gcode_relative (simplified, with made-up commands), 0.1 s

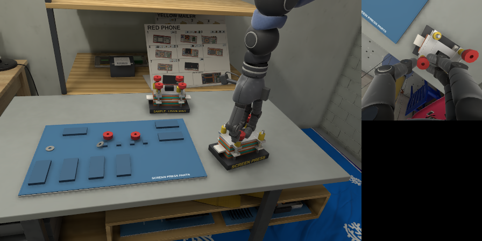R 543 -228 120, 1 -1 -100, 26 -97 1, 19, tips 0 -21 176, 15 21 177, -15 21 178. Base. Camera 170 295 522, 66 -54 -52, -60 -80 7

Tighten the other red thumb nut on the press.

G91 G1 X0.8 Y-0.3 Z-0.1 A0.2 B-0.2 C-10.1 S4.6
